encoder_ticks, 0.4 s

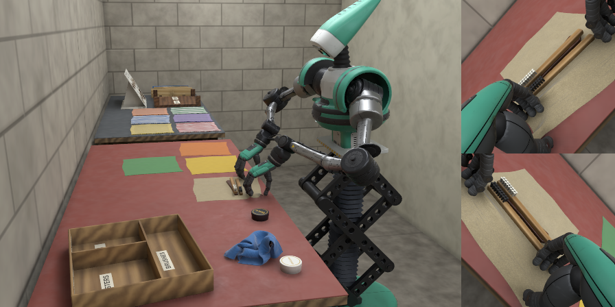R joints 51 57 -85 131 16 -67 71, 369 -100 16, 1 0 -100, 97 26 1, 38, tips 15 20 125, 21 73 125, 4 73 125, -13 74 122, -28 76 109. L joints 28 49 -61 130 12 -72 57, 372 89 15, 1 0 -100, -97 25 -1, 38, tips 15 -19 125, 21 -72 126, 4 -73 125, -13 -74 121, -27 -76 109. Torso joints 277. Base. Camera 742 1686 641, -16 -95 -28, -99 16 0
2631,2696,1085,3544,2227,1291,2855,38,15,20,125,21,73,125,4,73,125,-13,74,122,-28,76,109,2363,2610,1358,3531,2181,1230,2698,38,15,-19,125,21,-72,126,4,-73,125,-13,-74,121,-27,-76,109,277,0,0,2048

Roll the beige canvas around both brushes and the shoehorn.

2629,2695,1084,3540,2224,1294,2856,31,15,24,125,21,72,125,4,71,125,-13,69,122,-28,72,110,2361,2610,1355,3526,2177,1234,2698,19,16,-36,121,21,-62,124,4,-68,124,-13,-67,121,-27,-69,109,277,0,0,2048
